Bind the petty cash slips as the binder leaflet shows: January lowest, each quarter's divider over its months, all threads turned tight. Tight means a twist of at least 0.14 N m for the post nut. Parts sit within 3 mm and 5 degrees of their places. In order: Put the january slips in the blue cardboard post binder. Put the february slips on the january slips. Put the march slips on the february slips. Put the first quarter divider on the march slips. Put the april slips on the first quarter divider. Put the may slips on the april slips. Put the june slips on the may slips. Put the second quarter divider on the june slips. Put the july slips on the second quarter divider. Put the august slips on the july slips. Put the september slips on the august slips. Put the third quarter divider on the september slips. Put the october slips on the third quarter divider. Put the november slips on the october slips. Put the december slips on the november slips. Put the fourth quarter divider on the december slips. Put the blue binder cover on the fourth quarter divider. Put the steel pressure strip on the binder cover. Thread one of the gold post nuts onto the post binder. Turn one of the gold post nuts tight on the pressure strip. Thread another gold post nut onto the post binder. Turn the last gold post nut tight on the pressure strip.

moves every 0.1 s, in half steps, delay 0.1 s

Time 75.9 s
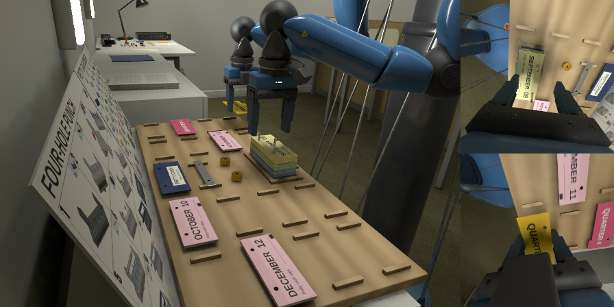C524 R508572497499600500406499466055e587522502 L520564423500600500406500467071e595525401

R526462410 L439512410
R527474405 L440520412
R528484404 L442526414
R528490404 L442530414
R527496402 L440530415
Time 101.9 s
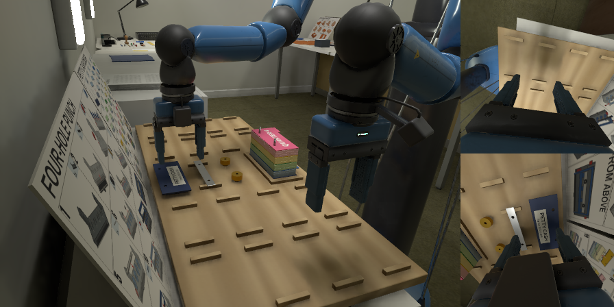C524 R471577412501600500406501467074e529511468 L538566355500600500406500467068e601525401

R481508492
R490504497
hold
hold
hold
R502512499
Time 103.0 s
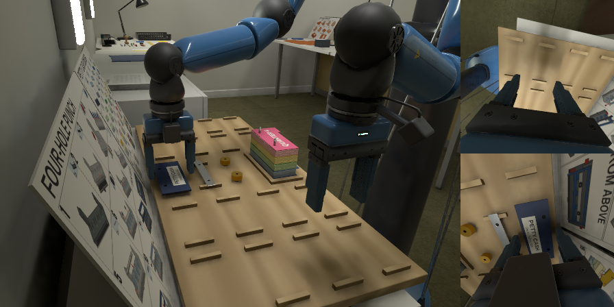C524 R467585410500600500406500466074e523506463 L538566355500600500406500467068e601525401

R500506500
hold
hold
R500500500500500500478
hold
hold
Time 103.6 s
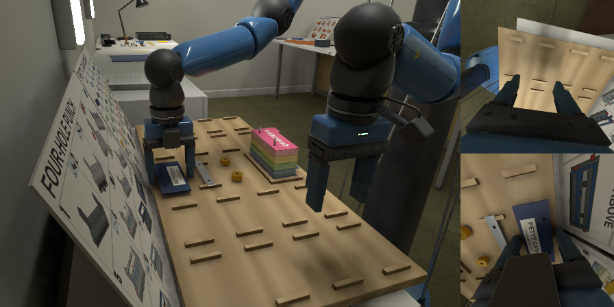C524 R467588410500600500406500466074e522505463 L538566355500600500406500467068e601525401

hold
hold
hold
R501496502500500500493
R501484502500500500504
R504466502
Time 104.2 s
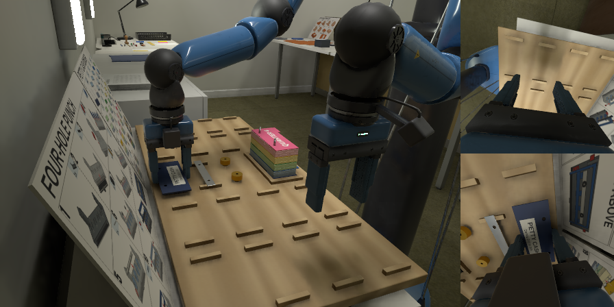C524 R467587410500600500406500466058e523505463 L538566355500600500406500467068e601525401

R515438506
R533416512
R557422521
R579440529
R593460533
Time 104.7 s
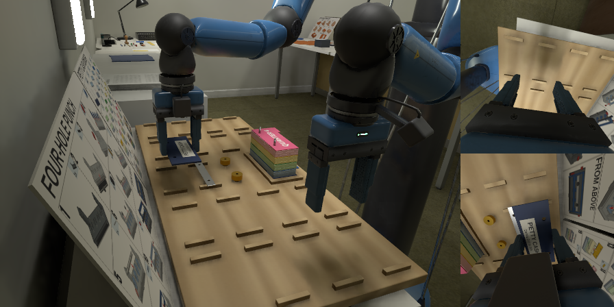C524 R474570412500600499406499467058e531513469 L538566355500600500406500467068e601525401

R598474537
R601488537
R602496539
R602500539
R601502537
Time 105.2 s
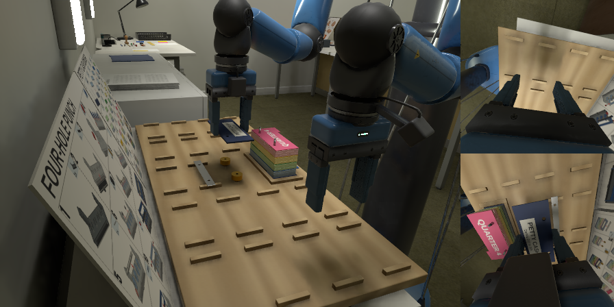C524 R501564422500600499406499467058e550522484 L538566355500600500406500466068e601525401

R586504531
R568506525
R548504518
R532504511
R517502505
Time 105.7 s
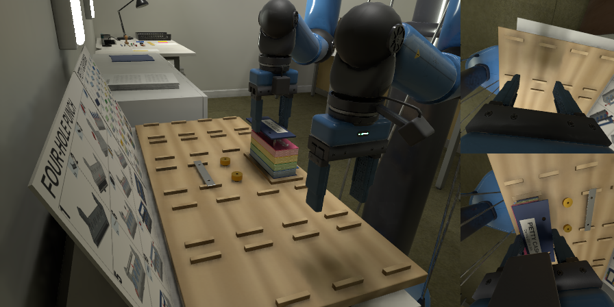C524 R523564429500600500406500467058e561525497 L538566356500600500406500467068e601525401

R510500503
hold
hold
hold
R500506500
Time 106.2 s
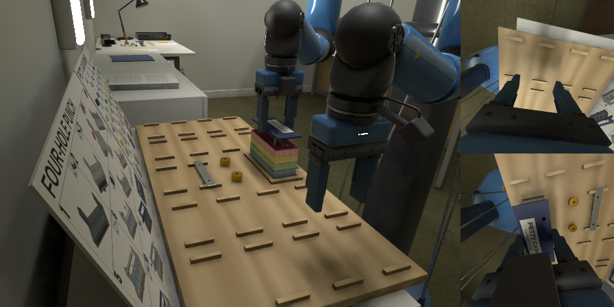C524 R525564430500600500406500467058e562525499 L538566355500600500406500467068e601525401

R500512500
R500516500
R498516501
R500516500
R500514500
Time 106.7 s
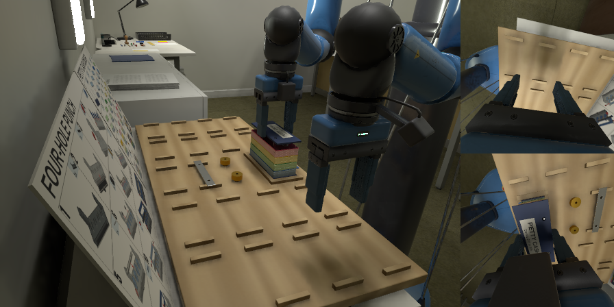C524 R525568430500600500406500467058e562525499 L538566355500600500406500467068e601525401

R500508500
hold
R500500500
hold
R500500500500500500510
R500500500500500500509
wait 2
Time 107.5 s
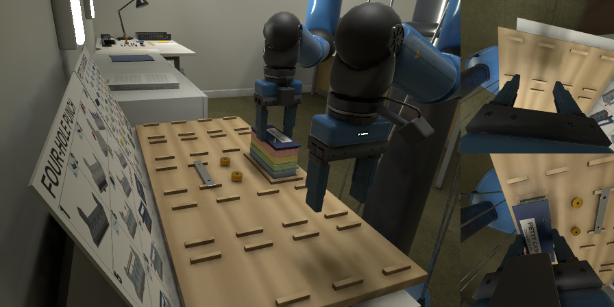C524 R525570430500600500406500467058e562525499 L538566355500600500406500467068e601525401

hold
hold
R500498500
R500490500
R496480498
R470472488
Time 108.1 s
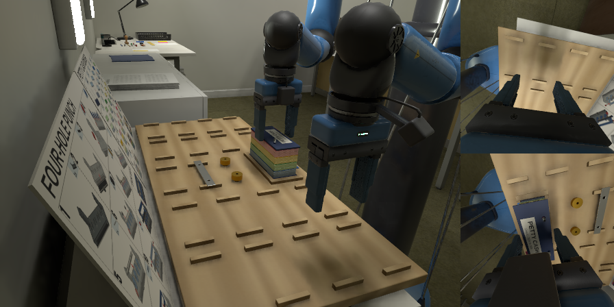C524 R525569430500600500406500467067e562525499 L538566355500600500406500467068e601525401

R441470478
R424486471
R417506469
R418520471
R422530473
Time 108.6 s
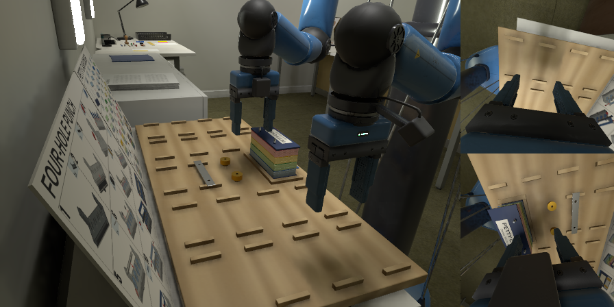C524 R509565424501600500406501467067e554523488 L538566355500600500406500466068e601525401

R425540473
R432546475
R444542481
R456534484
R473522488
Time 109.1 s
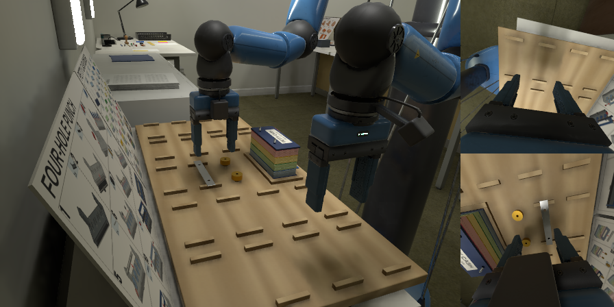C524 R489576418501600500406501467067e542519477 L538566355500600500406500467068e601525401

R485512494
hold
hold
hold
R500500500
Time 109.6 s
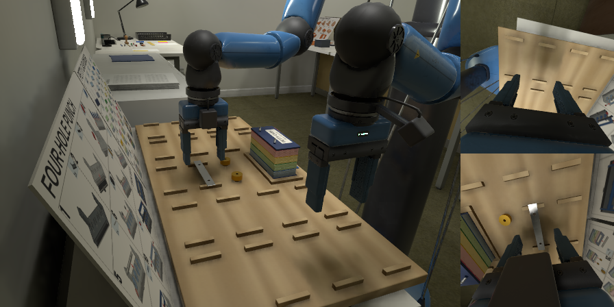C524 R485579416500600500406500467067e539517475 L538566355500600500406500467068e601525401

R500502500500500500466
R500510500
R499522498
R499528498
R502528499
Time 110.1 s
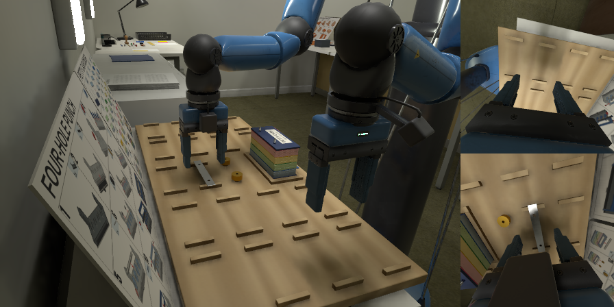C524 R485581416500600500406500467067e539517475 L538566355500600500406500467068e601525401

R502522499
R500514500
hold
hold
hold
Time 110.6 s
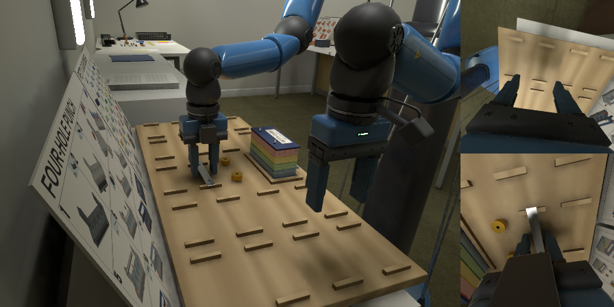C524 R485587416500600500406500467033e538517474 L538566355500600500406500467068e601525401

R500500500500500500478
hold
hold
hold
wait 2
R500492500
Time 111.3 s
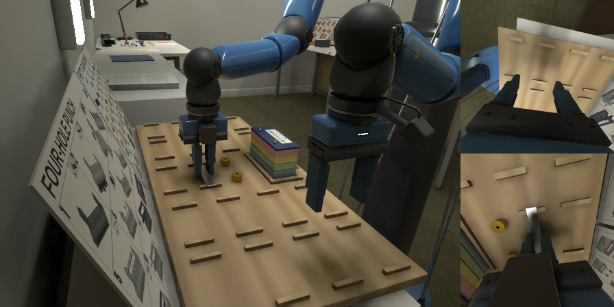C524 R485587416500600500406500467017e538517474 L538566355500600500406500467068e601525401

R500478500500500500493
R504456502500500500504
R507428502
R518414506
R534416514
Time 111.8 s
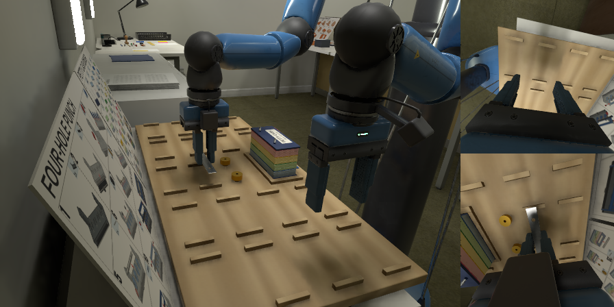C524 R485577416500600499406500467017e540518475 L538566355500600500406500467068e601525401

R556438522
R575470527
R589492532
R593500533
R583502531
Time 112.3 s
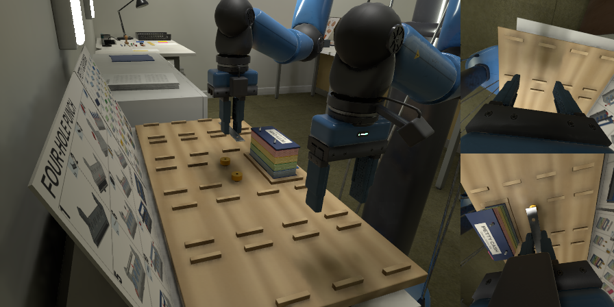C524 R502564422500600500406500467017e550522484 L538566355500600500406500467068e601525401

R570504526
R551504519
R533502512
R521502507
R512502503
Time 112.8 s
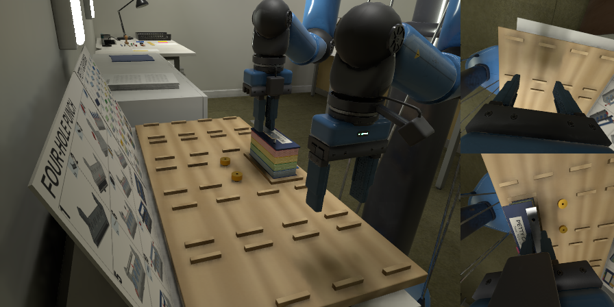C524 R519564428500600500406500467017e559524494 L538566355500600500406500467068e601525401

R506500501
R501500502
hold
hold
hold
R500504500501500502500
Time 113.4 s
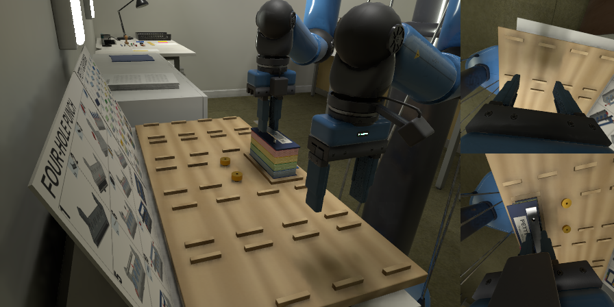C524 R521565429500600500406500467017e560524496 L538566355500600500406500467068e601525401

R500510500
R500514500
R500516500
R500516500
R500512500
